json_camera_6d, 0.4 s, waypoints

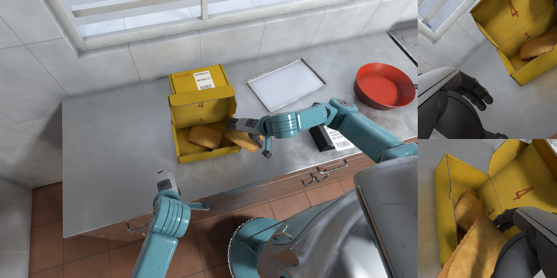R 131 -8 854, 6 37 93, -83 -50 25, 96, tips 15 -22 117, 21 116 117, 4 117 118. L -111 158 692, -1 45 89, 41 82 -40, 50, tips 15 -15 125, 21 -79 125, 5 -79 126. Base. Camera 1777, 1 -45 -89
{"right": {"position": [0.131, -0.008, 0.854], "rotation": [-0.560, 0.781, -0.278, -0.827, -0.504, 0.251], "gripper": 0.096, "thumb": [0.015, -0.022, 0.117], "index": [0.021, 0.116, 0.117], "middle": [0.004, 0.117, 0.118]}, "left": {"position": [-0.111, 0.158, 0.692], "rotation": [0.914, -0.358, 0.191, 0.406, 0.820, -0.403], "gripper": 0.050, "thumb": [0.015, -0.015, 0.125], "index": [0.021, -0.079, 0.125], "middle": [0.005, -0.079, 0.126]}, "base": [0.000, 0.000, 0.000]}

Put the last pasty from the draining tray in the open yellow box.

{"right": {"position": [0.029, 0.002, 0.852], "rotation": [-0.354, 0.877, -0.325, -0.935, -0.322, 0.150], "gripper": 0.096, "thumb": [0.016, -0.016, 0.120], "index": [0.021, 0.112, 0.119], "middle": [0.004, 0.115, 0.119]}, "left": {"position": [-0.111, 0.158, 0.692], "rotation": [0.915, -0.357, 0.189, 0.404, 0.819, -0.408], "gripper": 0.050, "thumb": [0.015, -0.015, 0.124], "index": [0.021, -0.079, 0.125], "middle": [0.005, -0.079, 0.126]}, "base": [0.000, 0.000, 0.000]}
